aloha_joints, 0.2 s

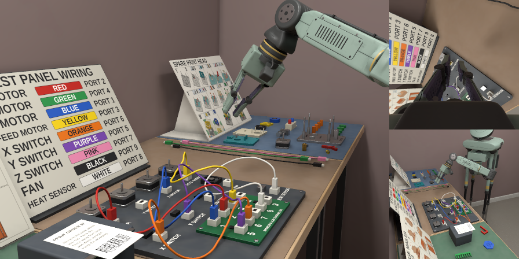R joints -45 100 63 111 -91 -82 33, 740 -163 1031, 44 -35 -82, -85 13 -51, 16. Torso joints 600. Base. Camera 1065 800 1199, -23 -95 -22, -97 23 0
[-0.788, 1.737, 1.098, 1.939, -1.593, -1.428, 0.583, 0.14, 0.600, 0.000, 0.000, 0.000]

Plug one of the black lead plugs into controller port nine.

[-0.717, 1.724, 1.123, 1.928, -1.560, -1.374, 0.840, 0.14, 0.600, 0.000, 0.000, 0.000]
